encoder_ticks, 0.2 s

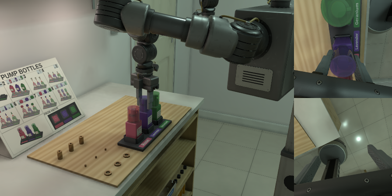R joints 130 39 -122 111 -75 27 156, 489 -311 298, 0 0 -100, 0 -100 0, 110. L joints 107 36 -117 124 -68 2 -100, 438 250 136, 0 0 -100, -100 8 0, 45. Torso joints 803. Base. Camera -285 1118 595, 59 -72 -36, -77 -63 0
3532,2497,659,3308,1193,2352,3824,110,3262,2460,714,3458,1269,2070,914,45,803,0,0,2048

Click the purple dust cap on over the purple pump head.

3531,2497,659,3307,1193,2351,3824,110,3250,2460,711,3452,1274,2059,908,34,803,0,0,2048
